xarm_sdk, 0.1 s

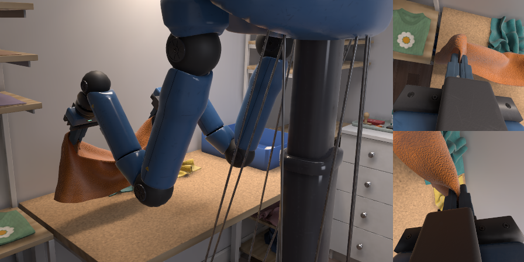R 518 -190 276, 61 -9 -79, 78 -12 62, 8. L 555 138 275, 59 -13 -80, -19 -98 2, 5. Base. Camera -388 924 615, 53 -81 -26, -84 -55 1
right.set_servo_cartesian([518.4, -189.8, 275.5, 141.9, -0.1, 81.3])
right.set_gripper_position(72)
left.set_servo_cartesian([554.8, 138.5, 275.1, 178.4, -36.9, -10.0])
left.set_gripper_position(45)
base.move(0.0, 0.0, 0.0)

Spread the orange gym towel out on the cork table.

right.set_servo_cartesian([512.0, -220.4, 300.8, 138.4, -0.3, 81.7])
right.set_gripper_position(48)
left.set_servo_cartesian([548.5, 136.0, 299.5, 179.5, -41.4, -9.7])
left.set_gripper_position(0)
base.move(0.0, -0.1, 0.0)
